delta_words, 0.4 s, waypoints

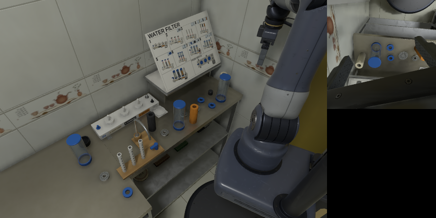R 394 467 765, 0 100 0, -47 0 -88, 110. Base. Camera 1614, -2 71 71, 100 3 0

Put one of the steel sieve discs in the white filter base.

R right 0 tipaway 0 B507470509
